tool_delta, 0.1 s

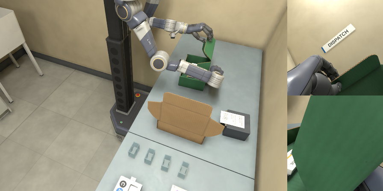R 412 856 924, 4 92 40, 44 -37 82, 88, tips 15 -5 125, 21 99 126, 4 98 126, -13 99 121, -27 99 105. L 367 635 991, 74 58 -33, -54 81 23, 7, tips 15 -34 124, 20 -56 125, 4 -57 125, -13 -55 121, -27 -59 109. Base. Camera 1783, 0 74 67, 100 0 0

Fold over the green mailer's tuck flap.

R500500500500500500500t500501499i500499500m500500500r500500500l500499501 L501490481488500500516t500508501i500490501m500491501r500488500l500492500
